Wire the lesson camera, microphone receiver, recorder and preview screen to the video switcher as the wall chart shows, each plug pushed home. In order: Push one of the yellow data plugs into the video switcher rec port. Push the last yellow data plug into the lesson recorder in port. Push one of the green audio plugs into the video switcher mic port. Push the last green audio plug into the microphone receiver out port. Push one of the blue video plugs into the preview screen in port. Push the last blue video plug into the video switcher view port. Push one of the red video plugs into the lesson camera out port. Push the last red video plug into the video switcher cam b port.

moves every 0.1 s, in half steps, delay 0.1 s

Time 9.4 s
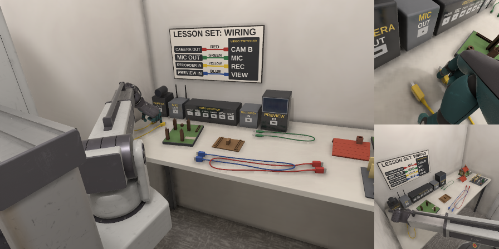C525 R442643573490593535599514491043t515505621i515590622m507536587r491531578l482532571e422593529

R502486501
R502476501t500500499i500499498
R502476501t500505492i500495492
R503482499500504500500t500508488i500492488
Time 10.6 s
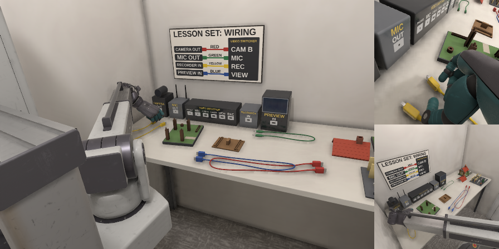C525 R447641571512591539591505460012t517526604i518570604m506536585r492531577l482532569e417595534

R513514495500524493500t501511497i502488496m501499496r500499496l501499497
R509508497501516496500t501500500i500500501m500500501r500500501l501500501
R506502499499508497500t500497501r500500501
Rm500501503
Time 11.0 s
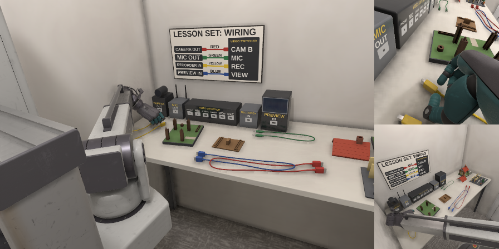C525 R449644570524590536583501444003t517532602i518563603m507535584r492531576l482532568e416599539

R503500499
hold
R502498501t500498500i500501500
R501490503501500506500t499495501i499505500
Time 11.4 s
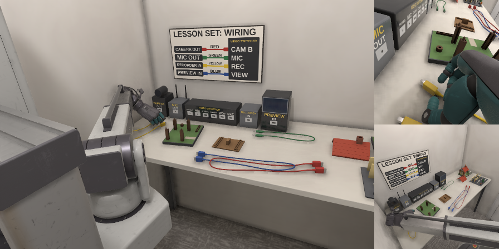C525 R450644570525590536582500443012t517526604i517570606m507536587r492531578l482532571e416599540

R501482506501500513500t499492502i499508499
R500468510501498520500t498490504i498510503
R499460512503496524500t498489506i498509507
R499464512503496521500t499488512i499511513
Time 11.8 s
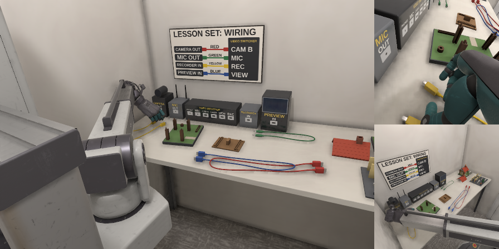C525 R449639571515592537582509444026t516517607i516579607m507536587r492531578l482532571e419593540

R502474508502498516500t500490513i500507513
hold
R502500501i500503503
R500518500499500502500
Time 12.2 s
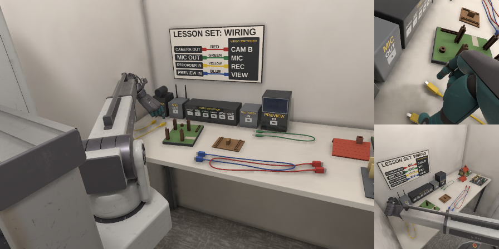C525 R448635573506592538582517445042t515505621i515588621m507536587r492531578l482532571e423585541

R500532500
R502540501
R502538501
R501524503
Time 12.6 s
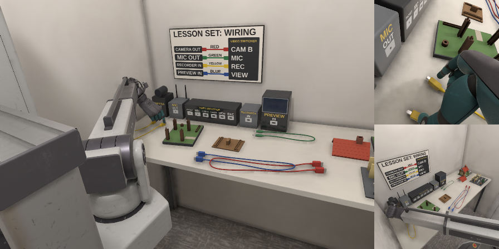C525 R448642573506593538582517445043t515505621i515590621m507536587r492531578l482532571e423590541

R497508505
R494494508
R493488510
R492488512
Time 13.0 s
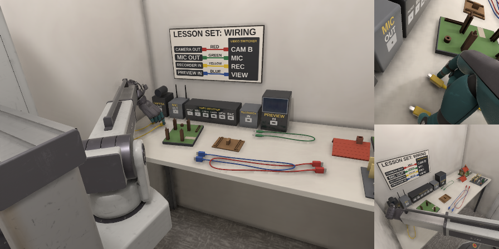C525 R447644574506592538582517445043t515505621i515590621m507536587r492531578l482532571e422593542

R491492513
R491496513
R491498513
R491500513
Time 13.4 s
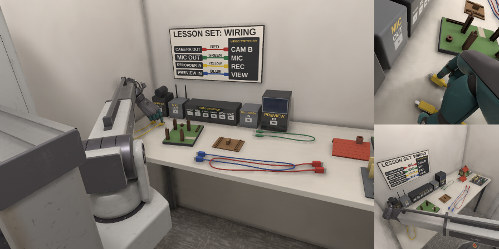C525 R444642577506592538582517445043t515505621i515590621m507536587r492531578l482532571e420591545

R492504512
R494506508
R498504503
hold
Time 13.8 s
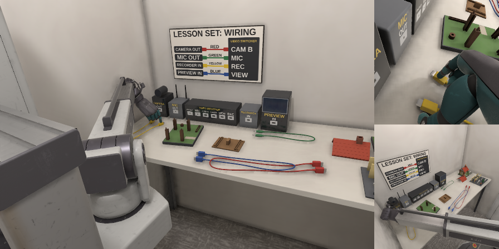C525 R443643579506593538582517445043t515505621i515590621m507536587r492531578l482532571e418592548

hold
R503488499
R503476499t500500499i500498498
R504476498t500505492i500494492
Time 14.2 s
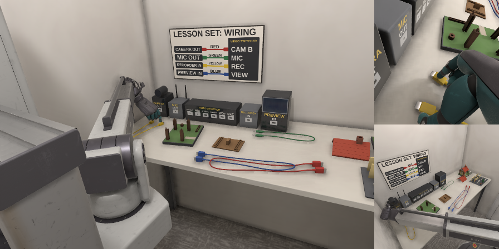C525 R443641579506592538582517445043t515505621i515590621m507536587r492531578l482532571e418591548

R506484494501498498500t500508487i500492487
R512494486503496495500t501511487i501490486
R517506478504492493500t501510491i502490491
R525520471506490492500t501510495i502490496
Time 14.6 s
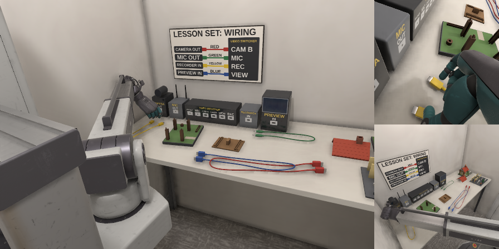C525 R444638577507592539583516447028t516515608i516579608m507536587r492531578l482532571e419589545

R527528467507490490500t500503499i500501500
R521526473506494492500t501508498i501494498m500499498r500500498l500500499
R514518483504496493500t500500499i500498499m499500500r500500499l500501500
R508510491t500502498i500495499
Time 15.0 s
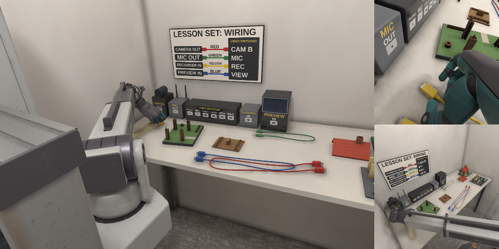C525 R449644571510590543587513453016t517524605i517573605m507536586r492531578l482532570e421595535

Rt500501499i500497499l501500501
Rt501510497i502488496m501499497r500499497l501499498
Rt500501500i500499500m501500500r499500500l500500501
Rt500504499i500496499m500500499r500500499l501500500
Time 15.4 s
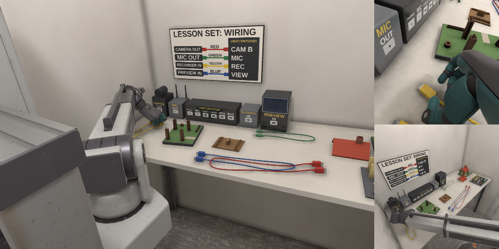C525 R449644571511589544588512454007t517528603i518565603m506535585r492531577l482532569e421597533

R503500502498504499500t500496501i499505502m500501502r500501501l500501502
R505504503498512496500
R504508508496520492500t500497501
R503510509492526490500
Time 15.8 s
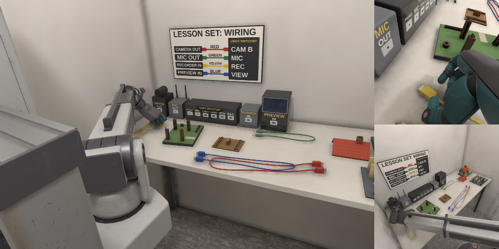C525 R450645571514589543586511450011t517527603i518568604m506536586r492532578l482532570e420597535

R503512509492526490500
R503514509494524491500
R504518508494518494500
R505522503497512498500
